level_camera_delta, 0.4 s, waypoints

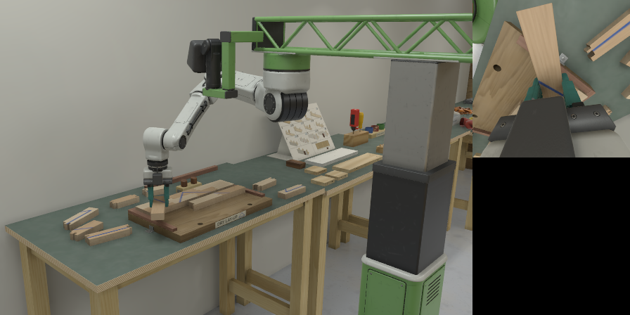R -261 577 1530, 0 100 0, -99 0 -11, 41. Base. Camera 677, 0 26 97, 100 -1 0

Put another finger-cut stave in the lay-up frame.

R538501552500568500490 B500500500
